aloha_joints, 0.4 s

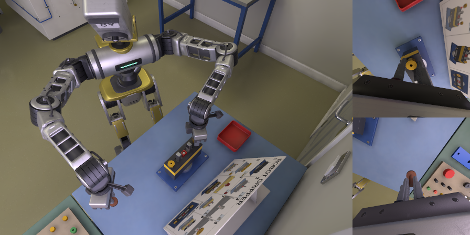R joints 112 24 -114 48 -66 93 -43, 588 -244 193, 0 0 -100, 90 -44 0, 11. L joints 106 31 -102 87 -76 87 127, 489 132 134, 0 0 -100, 95 -30 0, 27. Torso joints 370. Base. Camera 887 -154 965, -52 26 -81, 44 90 0
[1.844, 0.534, -1.772, 1.521, -1.335, 1.522, 2.222, 0.24, 1.953, 0.419, -1.992, 0.839, -1.147, 1.618, -0.755, 0.10, 0.370, 0.000, 0.000, 0.000]

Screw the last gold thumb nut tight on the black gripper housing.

[1.792, 0.542, -1.697, 1.520, -1.380, 1.567, 1.265, 0.13, 1.954, 0.420, -1.992, 0.840, -1.147, 1.618, -0.754, 0.06, 0.370, 0.000, 0.000, 0.000]
